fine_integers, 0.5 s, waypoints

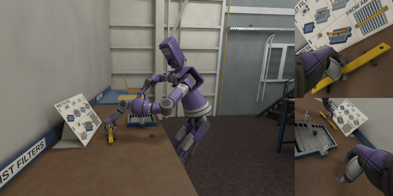R 402 -194 137, -1 0 -100, 86 50 -1, 46, tips 15 16 125, 24 77 126, 6 77 126, -10 40 66. L 655 306 22, 0 0 -100, -98 -19 0, 20, tips 14 -29 124, 24 -64 125, 6 -65 125, -10 -43 56. Base. Camera 483 1318 465, -9 -98 -19, -100 9 0
40210,-19449,13676,-15624,-27213,72,4640,1498,1570,12455,2375,7719,12552,591,7703,12564,-992,4028,6553,65466,30622,2230,-24214,19998,-15,2039,1436,-2923,12402,2386,-6432,12523,600,-6491,12476,-1032,-4295,5570,0,0,0

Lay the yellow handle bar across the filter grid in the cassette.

40205,-19451,13676,-15624,-27213,71,4634,1519,1628,12455,2370,7755,12544,588,7720,12568,-994,4027,6563,64158,29250,5472,-24042,20214,3,522,1636,-5120,11710,2244,-5216,12181,584,-5357,12123,-1031,-4302,5570,1,4,0
